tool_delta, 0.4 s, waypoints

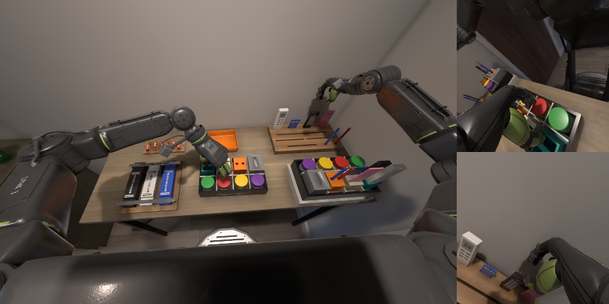R 401 417 549, -2 98 18, -10 -18 98, 26, tips 15 26 124, 24 67 126, 7 67 126, -10 40 66, -22 40 60. L -50 498 256, -1 100 -1, -86 -1 51, 57, tips 15 -10 124, 24 -83 126, 7 -83 125, -10 -41 64, -22 -40 57. Base. Head -3 56. Camera 620, 0 83 56, 100 0 0

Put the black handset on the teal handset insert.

R489502542497500501499t500499500i500500500m500500500r500500500l500499499 L497541489501499465500t500500500i500500500m500500500r500500503l501500503 E500500
